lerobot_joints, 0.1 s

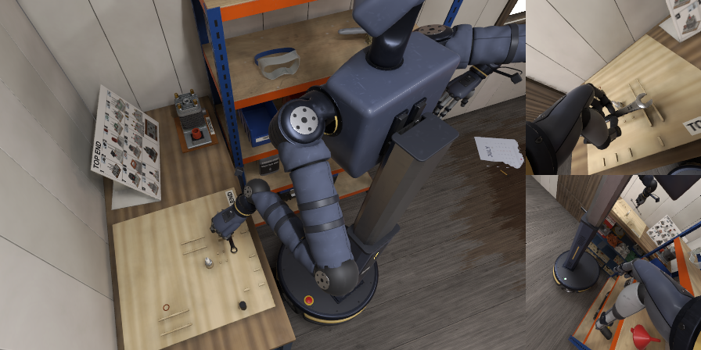R joints 72 143 -118 115 124 -70 -132, 16 -467 242, 0 0 -100, 13 99 0, 96, tips 15 -12 123, 21 106 124, 4 106 125, -13 107 122, -28 104 102. L joints -62 16 18 142 -15 -76 86, 142 424 153, 1 2 -100, -23 -97 -2, 2, tips 17 -34 106, 18 -57 109, 6 -45 63, -10 -43 56, -22 -42 51. Torso joints 932. Base. Camera -304 558 1135, 47 -30 -83, -58 -81 -4
{"right_j1.pos": 72.1, "right_j2.pos": 143.0, "right_j3.pos": -118.0, "right_j4.pos": 115.3, "right_j5.pos": 123.6, "right_j6.pos": -69.7, "right_j7.pos": -132.1, "right_grip.pos": 100, "right_thumb_x.pos": 15.0, "right_thumb_y.pos": -12.0, "right_thumb_z.pos": 123.1, "right_index_x.pos": 21.1, "right_index_y.pos": 105.7, "right_index_z.pos": 124.2, "right_middle_x.pos": 4.0, "right_middle_y.pos": 106.2, "right_middle_z.pos": 125.3, "right_ring_x.pos": -12.5, "right_ring_y.pos": 106.7, "right_ring_z.pos": 121.6, "right_little_x.pos": -28.1, "right_little_y.pos": 104.4, "right_little_z.pos": 102.2, "left_j1.pos": -62.3, "left_j2.pos": 15.7, "left_j3.pos": 18.4, "left_j4.pos": 141.7, "left_j5.pos": -14.9, "left_j6.pos": -76.3, "left_j7.pos": 85.9, "left_grip.pos": 2, "left_thumb_x.pos": 17.4, "left_thumb_y.pos": -34.1, "left_thumb_z.pos": 106.4, "left_index_x.pos": 18.3, "left_index_y.pos": -56.6, "left_index_z.pos": 108.8, "left_middle_x.pos": 6.4, "left_middle_y.pos": -45.3, "left_middle_z.pos": 62.6, "left_ring_x.pos": -10.0, "left_ring_y.pos": -42.8, "left_ring_z.pos": 55.8, "left_little_x.pos": -21.8, "left_little_y.pos": -42.0, "left_little_z.pos": 50.7, "t1.pos": 932.0, "forward.pos": 0.0, "left.pos": 0.0, "turn_left.pos": 0.0}

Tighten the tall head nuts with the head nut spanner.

{"right_j1.pos": 72.1, "right_j2.pos": 143.4, "right_j3.pos": -118.2, "right_j4.pos": 115.1, "right_j5.pos": 123.5, "right_j6.pos": -69.9, "right_j7.pos": -132.7, "right_grip.pos": 100, "right_thumb_x.pos": 14.9, "right_thumb_y.pos": -11.9, "right_thumb_z.pos": 123.1, "right_index_x.pos": 21.1, "right_index_y.pos": 105.6, "right_index_z.pos": 124.3, "right_middle_x.pos": 3.9, "right_middle_y.pos": 106.2, "right_middle_z.pos": 125.3, "right_ring_x.pos": -12.6, "right_ring_y.pos": 106.7, "right_ring_z.pos": 121.6, "right_little_x.pos": -28.1, "right_little_y.pos": 104.4, "right_little_z.pos": 102.2, "left_j1.pos": -63.0, "left_j2.pos": 15.4, "left_j3.pos": 18.6, "left_j4.pos": 141.9, "left_j5.pos": -14.9, "left_j6.pos": -75.7, "left_j7.pos": 86.1, "left_grip.pos": 0, "left_thumb_x.pos": 18.4, "left_thumb_y.pos": -39.1, "left_thumb_z.pos": 103.4, "left_index_x.pos": 19.2, "left_index_y.pos": -50.7, "left_index_z.pos": 105.9, "left_middle_x.pos": 6.3, "left_middle_y.pos": -45.3, "left_middle_z.pos": 62.5, "left_ring_x.pos": -10.1, "left_ring_y.pos": -43.0, "left_ring_z.pos": 55.4, "left_little_x.pos": -21.4, "left_little_y.pos": -41.5, "left_little_z.pos": 51.6, "t1.pos": 932.0, "forward.pos": 51.5, "left.pos": 0.0, "turn_left.pos": 0.0}
